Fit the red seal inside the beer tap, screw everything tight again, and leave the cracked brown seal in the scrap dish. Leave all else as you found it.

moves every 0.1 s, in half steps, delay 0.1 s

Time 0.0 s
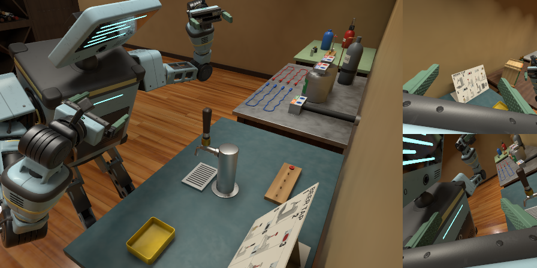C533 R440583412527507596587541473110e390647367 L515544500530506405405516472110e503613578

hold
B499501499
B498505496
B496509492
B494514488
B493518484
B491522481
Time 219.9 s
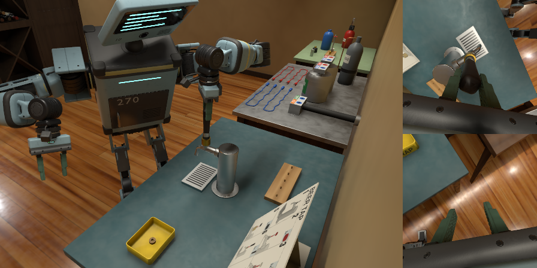C533 R387647412506591459420479444051e310607454 L510619464499600500490500600032e561578520

L498500499501608503500e501514494
L498500499500608500500
L498500499500608500500e499510493
L498500499500608500500
L498500499500608500500
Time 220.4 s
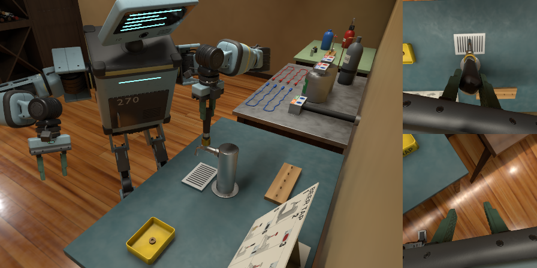C533 R387647412506591459420479444051e310607454 L510619464499600500585501552032e561583518

L500500500500610500500e502514496
L500500500499608502500
L500500500499608502500
L500500500500600500500e500510496
L500500500500564500500
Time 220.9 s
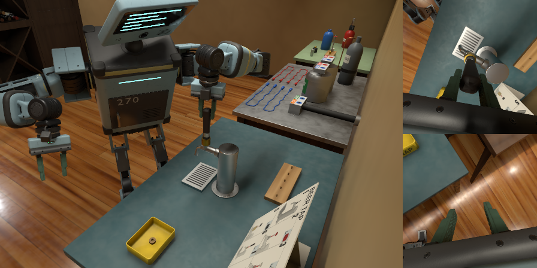C533 R387647412506591459420479444051e310607454 L510619464498600500589501455030e561587517

L500500500500524500500
hold
hold
L500500500500504500516
hold
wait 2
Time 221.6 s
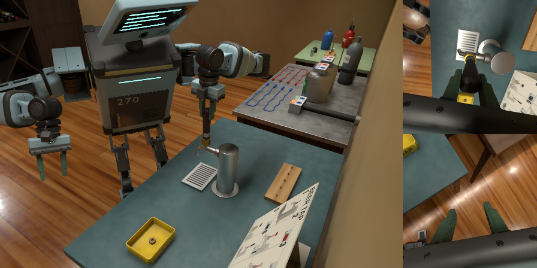C533 R387647412506591459420479444051e310607454 L509619464498600500580501440030e561587517

hold
hold
L500492500
L500480500
L500466500
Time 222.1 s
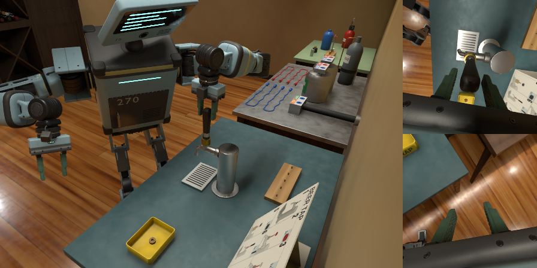C533 R387647412506591459420479444051e310607454 L510618464498600500579501439046e561587517

L499454502e492470499
L503456503493480497504e497462512
L508470508482446496500e509472530
L512484512472422499500e517480545
L514494517469414501500
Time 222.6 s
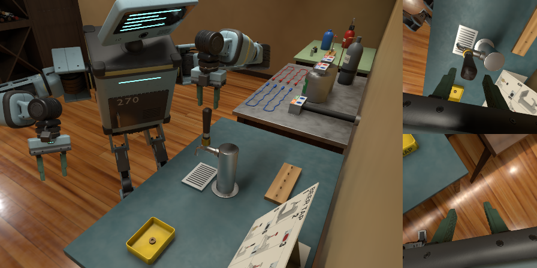C533 R387648412506591459420479444051e310607454 L511608465501600491592495462050e561580520

L514500517466416507500
L514508517466416511500
L514510513468420514500
L509516509469428517500e515508540
L506516505476448515500e510506531
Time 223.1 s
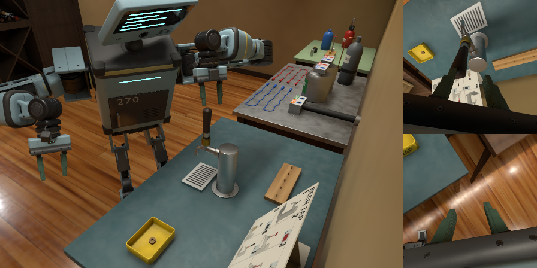C533 R387647412506591459420479444051e310607454 L514610469511592463589508545050e567580535

L504508502488476508500
hold
hold
hold
L518488513503498497520
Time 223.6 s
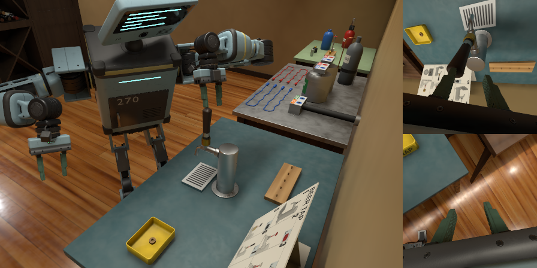C533 R387647412506591459420479444051e310606454 L515611470511590459584514553050e568580537

L539474530505496494500
L564472553507496490500
L584478568509494489500
L592486574509494489500
L594494575508494488500
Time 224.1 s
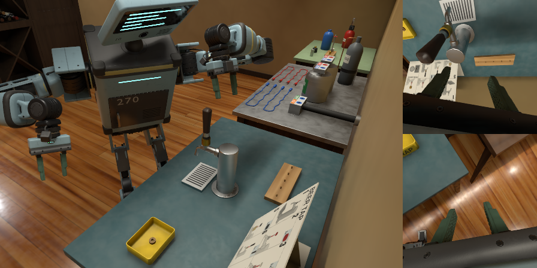C533 R387647412506591459420479444051e310606454 L531605482520591465582504557070e571581549

L590498573508494486500
L582502567508494488500
L564506553506496492500
L544508535504496495500
L523506517
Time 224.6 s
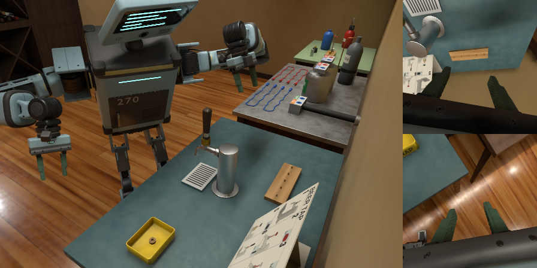C533 R387647412506591459420479444051e310606454 L552606499530591471579493561070e571590572

hold
L500500500501500498500
hold
hold
hold
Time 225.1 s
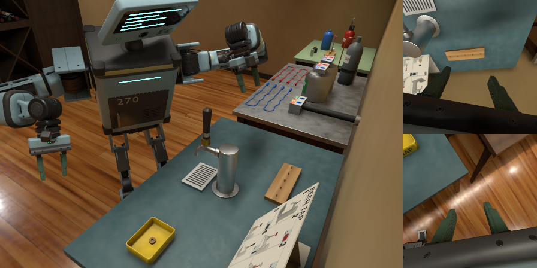C533 R387647412506591459420479444051e310606454 L554606500531591472578492561070e571591575

hold
hold
hold
hold
hold
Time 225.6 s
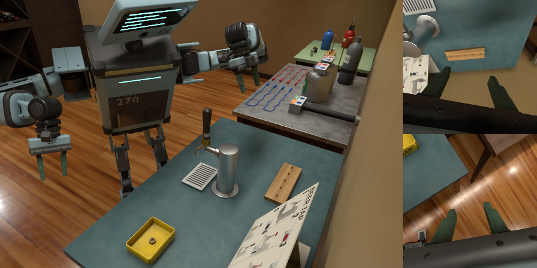C533 R387647412506591459420479444051e310606454 L554606500531591472578492561070e571591575

hold
hold
hold
hold
hold
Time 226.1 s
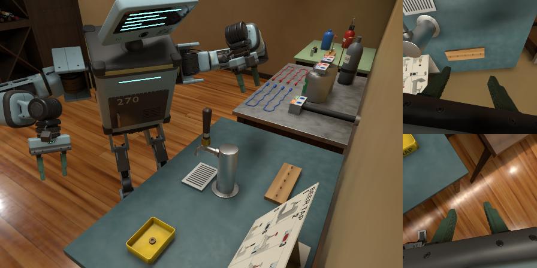C533 R387647412506591459420479444051e310606454 L554606500531591472578492561070e571591575

done
